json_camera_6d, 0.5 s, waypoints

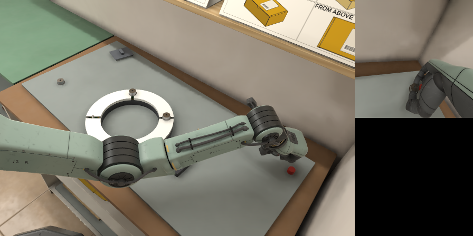R 304 106 867, -7 50 86, 99 -6 11, 12, tips 22 34 129, 23 76 131, 8 53 77, -13 50 69. Base. Camera 1510, 5 -69 -72
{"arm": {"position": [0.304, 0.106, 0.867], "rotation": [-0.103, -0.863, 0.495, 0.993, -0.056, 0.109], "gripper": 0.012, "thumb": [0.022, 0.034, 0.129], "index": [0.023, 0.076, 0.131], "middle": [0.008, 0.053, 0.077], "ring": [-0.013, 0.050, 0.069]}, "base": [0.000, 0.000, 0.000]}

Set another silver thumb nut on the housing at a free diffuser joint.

{"arm": {"position": [0.257, 0.100, 0.868], "rotation": [-0.317, -0.836, 0.447, 0.939, -0.212, 0.269], "gripper": 0.000, "thumb": [0.022, 0.041, 0.126], "index": [0.025, 0.069, 0.127], "middle": [0.008, 0.053, 0.077], "ring": [-0.013, 0.052, 0.068]}, "base": [0.000, 0.000, 0.000]}
